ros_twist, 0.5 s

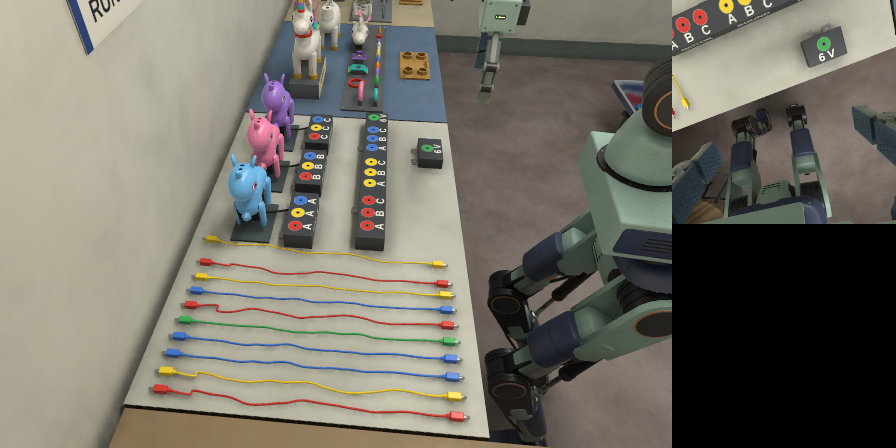R 328 -126 273, 0 0 -100, 0 -100 0, 138. Base. Camera 447 802 749, 13 -70 -70, -98 -19 1

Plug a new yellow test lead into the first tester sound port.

twist: {linear: {x: 0.000, y: 0.000, z: 0.000}, angular: {x: 0.00, y: 0.00, z: 0.00}}
gripper: {position: 0.138}
cmd_vel: {linear: {x: 0.057, y: 0.003}, angular: {z: 0.000}}
